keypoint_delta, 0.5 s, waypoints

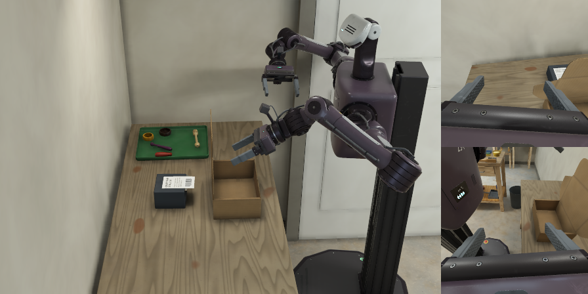R 228 947 2007, 6 45 -89, -99 -9 -12, 110. L 38 900 1483, -87 49 -4, 5 17 98, 110. Base. Camera 1241, -1 51 86, 100 1 0

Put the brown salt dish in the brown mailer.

R500500500 L500500500 B501496528
